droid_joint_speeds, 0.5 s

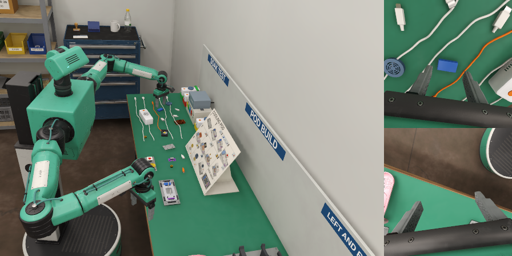R joints 83 77 -77 117 92 -96 -6, 474 -416 165, 0 0 -100, -72 70 0, 97. L joints 76 89 -88 88 -90 79 -42, 456 679 52, -1 0 -100, -65 -76 1, 57. Torso joints 581. Base. Camera 587 -1340 1167, 5 84 -54, 100 1 10

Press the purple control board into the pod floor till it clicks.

[-0.03, -0.59, -0.08, 0.04, -0.10, 0.02, 0.15, 0.16, -0.09, -0.03, -0.05, -0.03, 0.00, -0.15, 0.00, 0.55, 0.000, 0.000, 0.000, 0.000]
